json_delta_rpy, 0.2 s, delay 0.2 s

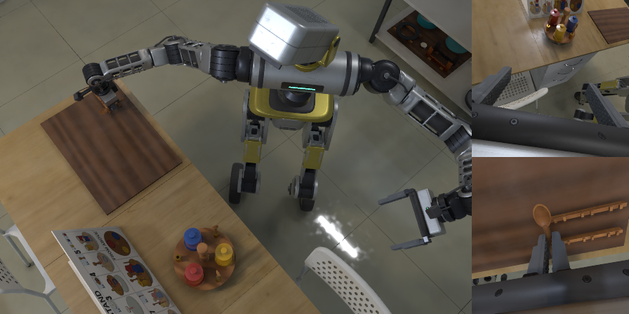R 4 -652 53, -6 6 -100, -70 -71 0, 7. L 467 248 380, 16 -75 -65, -97 -24 4, 110. Base. Camera 864 -127 1511, -43 -3 -90, -10 99 2

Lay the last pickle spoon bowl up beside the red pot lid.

{"right": {"position": {"x": 46.7, "y": 26.3, "z": 10.8}, "rotation": {"roll": -4.4, "pitch": -4.8, "yaw": 6.1}, "grip": 0.00}}
